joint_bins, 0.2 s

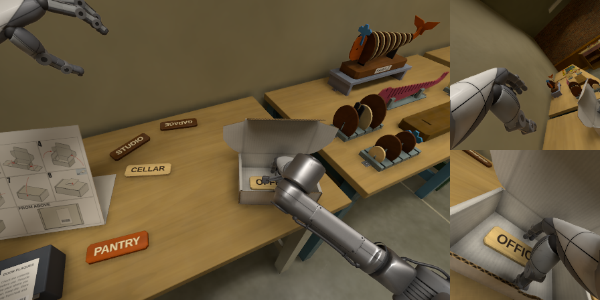R joints 27 27 -48 112 7 -83 55, 596 -101 18, 2 0 -100, 100 9 2, 98, tips 9 -7 133, 26 104 136, 6 111 135, -11 43 71. L joints 14 63 30 136 90 -59 9, 522 331 467, 52 -45 -73, -56 47 -69, 75, tips 11 -6 134, 25 -96 135, 7 -96 135, -11 -97 131. Torso joints 779. Base. Head 8 46. Camera 134 13 638, 68 10 -72, 14 -99 0

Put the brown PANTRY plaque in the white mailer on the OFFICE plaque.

127 128 128 131 125 128 129 222 128 129 128 128 128 128 129 124 128 128 128 128 128 128 128 128 128 128 128 184 128 128 128 128 128 128 128 128 128 128 128 128 128 128 128 128 128 128
